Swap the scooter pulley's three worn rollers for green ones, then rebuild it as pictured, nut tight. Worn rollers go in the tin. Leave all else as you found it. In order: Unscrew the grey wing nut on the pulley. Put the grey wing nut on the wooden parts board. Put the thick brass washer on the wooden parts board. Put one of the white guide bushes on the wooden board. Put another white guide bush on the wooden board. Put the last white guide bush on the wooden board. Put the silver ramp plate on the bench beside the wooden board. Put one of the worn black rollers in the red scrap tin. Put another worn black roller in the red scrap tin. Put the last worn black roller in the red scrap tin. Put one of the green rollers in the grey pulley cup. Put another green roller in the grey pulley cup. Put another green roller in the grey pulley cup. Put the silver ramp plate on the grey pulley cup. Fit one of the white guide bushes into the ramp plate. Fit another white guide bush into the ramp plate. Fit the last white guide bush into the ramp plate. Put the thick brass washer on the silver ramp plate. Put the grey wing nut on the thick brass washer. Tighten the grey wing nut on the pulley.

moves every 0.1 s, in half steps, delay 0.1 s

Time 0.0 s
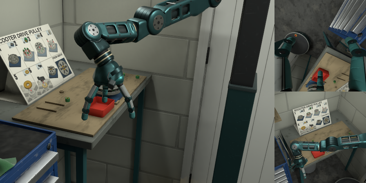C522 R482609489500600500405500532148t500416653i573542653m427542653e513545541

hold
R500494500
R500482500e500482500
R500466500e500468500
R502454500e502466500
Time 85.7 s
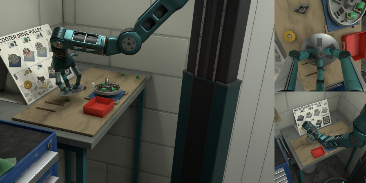C522 R432626573519598507550496413025t500480651i518510651m482511651e496567553

R443530430492500525500
R462532453493500519500
R483528479
R493520494
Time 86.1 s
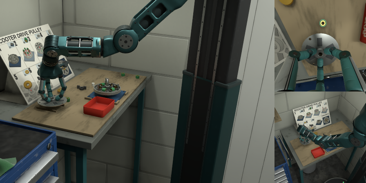C522 R419632558501600501550500414025t500480651i518510651m482510651e492564548

R500514502
R501512502
hold
hold
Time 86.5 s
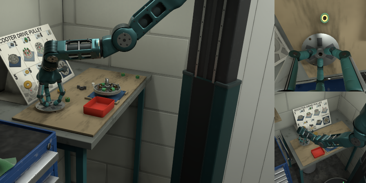C522 R418636557500600500550500414025t500480651i518510651m482510651e491562547

hold
R500500500t500510496i487492493m512492494
Rt500503499i496497498m504497498
Rt500499500i501500500m499500500
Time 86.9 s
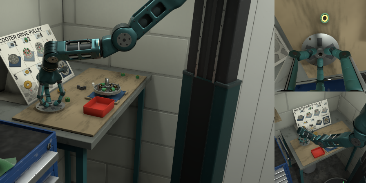C522 R418636557500600500550500414025t500480651i518510651m482511651e491562547

Rt500499500
Rt500498500i501501500m499501500
Rt500498500i502501500m498501500
Rt500497500i502501500m498501500
Ri502501500
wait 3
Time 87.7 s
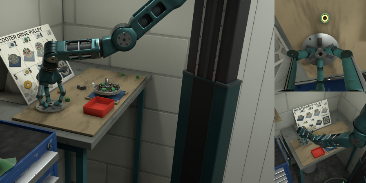C522 R418636557500600500550500414034t500475652i522513652m478513651e491562547

hold
R500488500
R502474500500496500500t500501501i499500501m500500501
R507472504500476500500t500503501i497498501m502499501
R518476511500454500500t500504501
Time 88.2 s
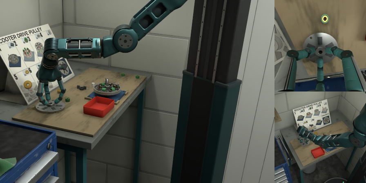C522 R418633557500600500553500415034t500475652i522513652m478513652e492563547

R541472527500444500500t500505500i496498500m504498500
R563468543498444500500t500504500i496498500m504498500
R585466557498458500500t500503500m504498500
R599466566500476500500t500506498i493496497m507496497
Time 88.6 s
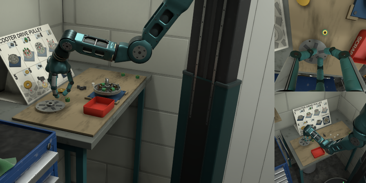C522 R429626564500600500582500442024t500480653i517510653m482510652e506574552

R606468570500498500500t500501500i499499500m501499500
R606470570500520500500
R599474564499542498500
R589480558499560498500
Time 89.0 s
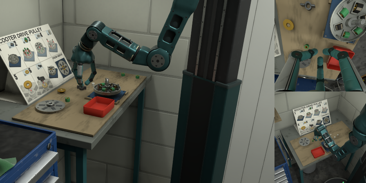C522 R451619579498600500579501439019t500482652i515509652m484509652e525583556

R568484548500568498500
R549488535501570496500
R528494519501560496500
R512498509500546498500
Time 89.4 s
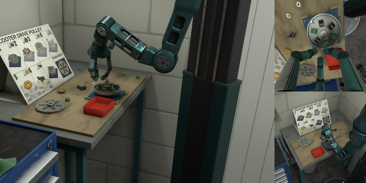C522 R465616588499600500542500409020t500482653i516509653m484509652e531584557

R503500503500528498500
hold
R500500500
R500500500500500500500
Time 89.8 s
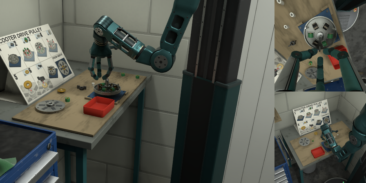C522 R465616589500600500526500404020t500482653i516509653m484509652e529584557

hold
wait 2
R499508506500516500500
R495514511500536500500
R492520516500550500500
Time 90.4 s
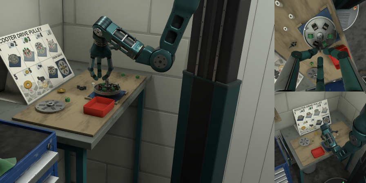C522 R465617590500600500518500402020t500482653i516509653m484509652e529583557

R489524520500558500500
R491528518500554500500
R492528515500544500500
R496526509500526500500
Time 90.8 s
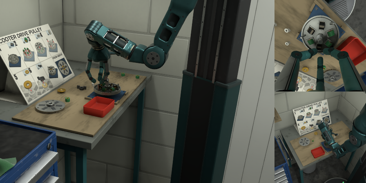C522 R463622593500600500479500402020t500482653i516509653m484509652e522581560

R500526502
R500524498
R500518498500500500500t500503500i498499500m502499500
Rt500505500i496497500m504498500
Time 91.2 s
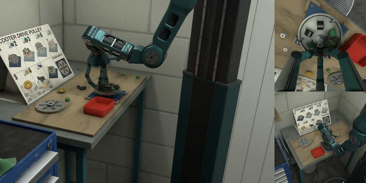C522 R463628594500600500471500404020t500482653i516509653m484509652e521581560

R500504500t500503500
Rt500499500i500500499m504498501
Rt500499499i500500499m504498500
Rt500504498i495497498m501499499
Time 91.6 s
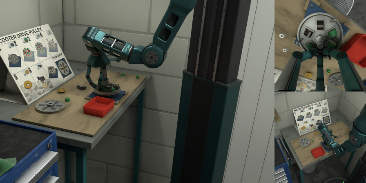C522 R463628594500600500471500404015t500483653i515509653m488507652e521581560

Rt500510497i490494496m504498497
R500494500t500513495i485491493m509495493
R500472500i484490491m510494493
R500446498500498500500t500510495i486492492m505497497
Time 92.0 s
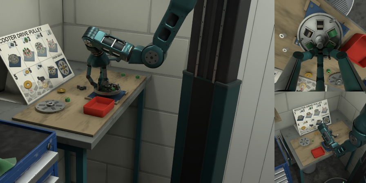C522 R463627594500600500471500404008t500485653i514508653m494503648e521581560

R502438484500490500500t500508496i488493493m501500500
R505446462500480500500t500509496
R510476428500464498500t500510495i486492492m502499499
R511508400500448498500t500512494i485491491m504498498
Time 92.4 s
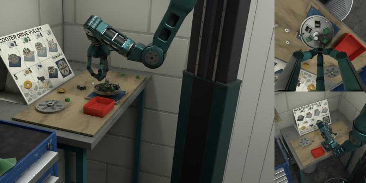C522 R463616588499600500482500402008t500485653i514508653m495503648e521581559

R512532394500444500500i485490491
R512542402500448500500t500511495i486491492m503498499
R510538426498460500500t500512494i485490491m504498498
R505528454498476501500i485490491
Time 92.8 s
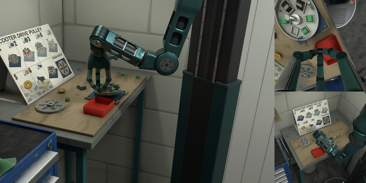C522 R466622567500600501521501402007t500485653i513508653m495503648e532584552

R502514478498488501500t500510495i487491493m502499499
Rt500508496i489492494m500501500
R500500500i489492494
Rt500509496i489492494
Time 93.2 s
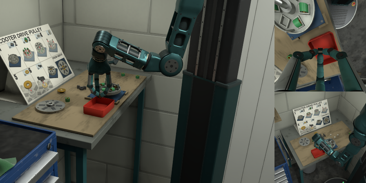C522 R467625562500600500529500404008t500485653i514508653m495503648e535585551

Ri489492494m501500500
Ri489492494
Ri489492494
Ri489492494
Ri489492494
Ri489491494
R500502500i489491494
R500506498i489491493
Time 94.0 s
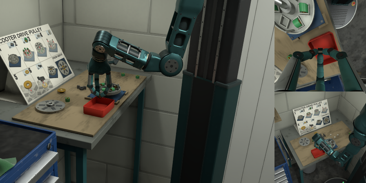C522 R467625562500600500529500404008t500485653i514508653m495503649e535585551

R503512497i489491493
R503522497i489491493
R500532498i489491494
R500532500i489491494
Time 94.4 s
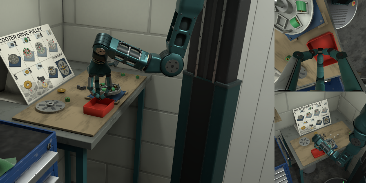C522 R467628562500600500529500404008t500485653i513508653m495503649e536585551

R500528500i489491493
R500522500i489491493
R500516500i489491493
R500508500i489491493
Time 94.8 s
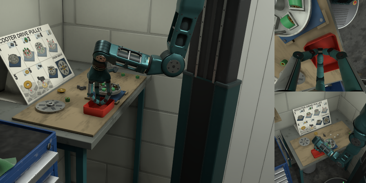C522 R467634562500600500529500404008t500485653i513508653m495503649e537585551

Ri489491493
Ri489491493
Ri489491493m500501500
Rt500507497i492493495
Rt500502499i497498499
Rt500499500i501500500
Rt500499500m499501500
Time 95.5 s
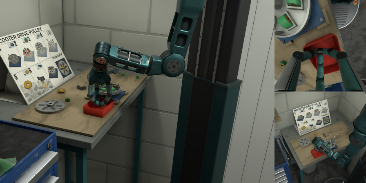C522 R467635562500600500529500404009t500485653i514508653m494503649e538585551

Rt500498499i501501499m498501500
Rt500498499i502501499m497502500
Rt500496500i504502500m496502501
Ri503502500
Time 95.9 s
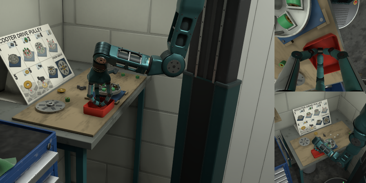C522 R467635562500600500529500404013t500482652i516509653m493504648e538585551

Rt500498500m495503502
Ri500500499m494503503
Rt500501500i499500500m494503503
Rm496503502
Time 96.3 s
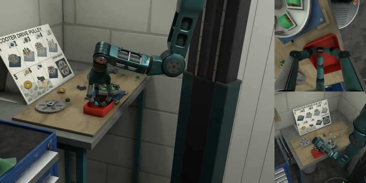C522 R467635562500600500529500404021t500479653i518511653m488507650e538585551

Rm497502501
hold
hold
R500476500
R501454504t500501499i498499499m501499499
